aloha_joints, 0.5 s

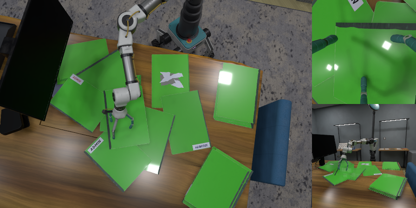R joints 58 89 -69 64 80 -50 -142, 439 -940 41, 26 -38 -89, -50 73 -46, 126, tips 0 -69 200, 60 35 199, -60 34 200. Torso joints 261. Base. Camera 727 -886 1418, -20 15 -97, 59 81 1
[1.012, 1.556, -1.205, 1.122, 1.397, -0.878, -2.486, 0.72, 0.000, -0.069, 0.200, 0.060, 0.035, 0.199, -0.060, 0.034, 0.200, 0.261, 0.000, 0.000, 0.000]

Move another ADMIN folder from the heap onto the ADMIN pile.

[0.937, 1.723, -1.278, 1.433, 1.325, -0.794, -2.245, 0.72, 0.000, -0.069, 0.200, 0.060, 0.036, 0.200, -0.060, 0.036, 0.199, 0.261, 0.000, 0.000, 0.000]
